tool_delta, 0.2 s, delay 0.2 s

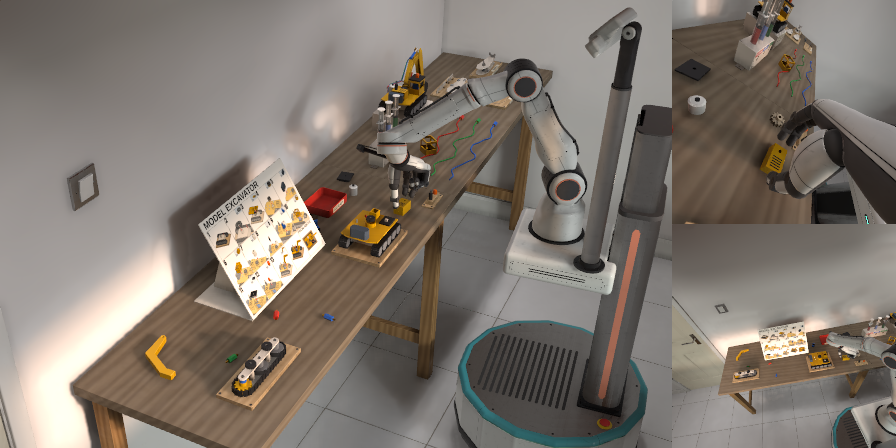R 212 1394 2414, -1 100 1, 52 0 85, 64, tips 21 24 177, 34 109 178, 9 109 178, -14 57 94, -31 55 85. Base. Camera 1447, 0 53 85, 100 0 0

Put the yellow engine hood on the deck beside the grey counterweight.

R499500519500500501501t500500500i500501500r500500500l500500500 B500500500
